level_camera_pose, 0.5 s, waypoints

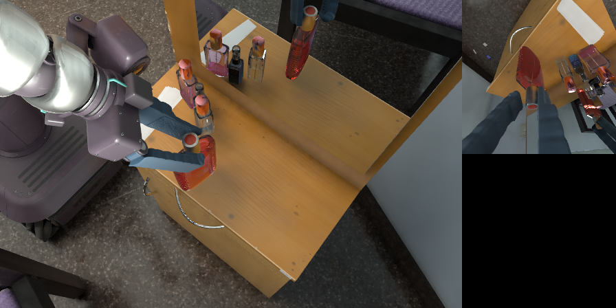R -69 581 281, 52 85 10, -19 0 98, 34. Camera 729, 0 92 40, 100 0 0
R483645320552585510481500598034

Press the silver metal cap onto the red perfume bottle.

R483645321552585510481500598046
